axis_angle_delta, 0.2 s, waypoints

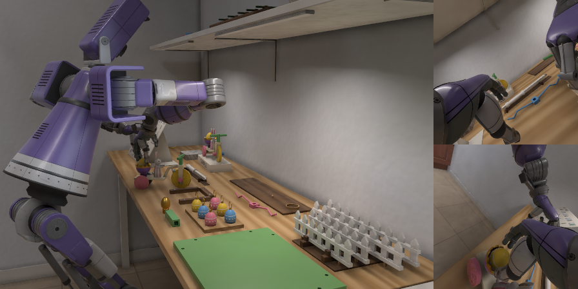R 328 83 122, 10 -1 -99, 19 98 1, 50, tips 15 14 125, 24 79 125, 6 79 125, -10 40 66. L 448 212 136, 34 -24 -91, -75 51 -42, 75, tips 15 -1 124, 24 -92 125, 7 -92 125, -10 -40 66. Base. Camera -693 -1308 476, 72 68 -17, 69 -73 0

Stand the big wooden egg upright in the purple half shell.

right position: 0.0 0.0 3.2; gripper: 5.0; thumb: 0.0 0.0 0.0; index: 0.0 0.0 0.0; middle: 0.0 0.0 0.0; ring: 0.0 0.0 0.0
left position: 0.0 0.0 0.0; gripper: 7.5; thumb: 0.0 0.0 0.0; index: 0.0 0.0 0.0; middle: 0.0 0.0 0.0; ring: 0.0 0.0 0.0
base: 0.0 0.0 0.0
